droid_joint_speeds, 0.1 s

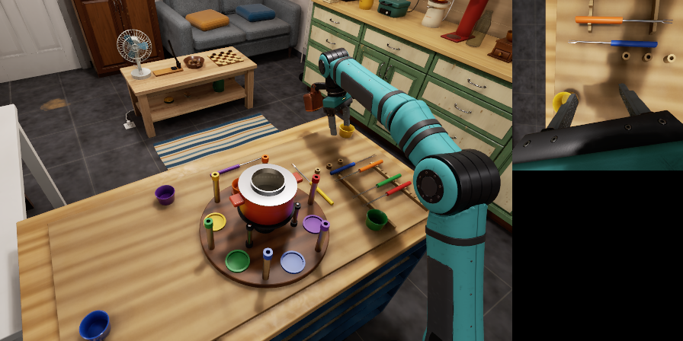R joints 19 27 67 -10 103 -32, 799 -297 94, -33 -7 -94, -20 98 0, 75. Camera 223 486 726, 59 -43 -68, -57 -82 3

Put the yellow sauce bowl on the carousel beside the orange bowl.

[0.13, 0.16, -0.26, -0.13, -0.05, -0.80, 0.32]
